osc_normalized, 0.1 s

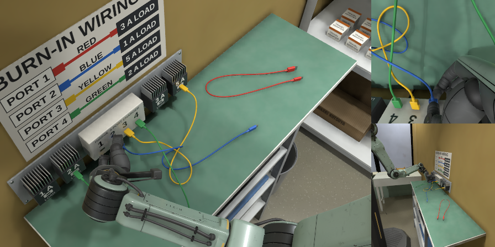R 487 -443 84, -11 -99 -11, 11 10 -99, 0, tips 22 45 129, 24 67 131, 8 54 75, -13 52 67. Base. Camera 443 101 928, -12 -55 -82, -98 21 0

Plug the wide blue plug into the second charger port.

[0.003, -0.004, 0.000, 0.000, 0.000, 0.000, 1.00, 0.000, 0.000, 0.000, 0.000, 0.000, 0.000, 0.000, 0.000, 0.000, 0.000, 0.000, 0.000, 0.000, 0.000, 0.000]
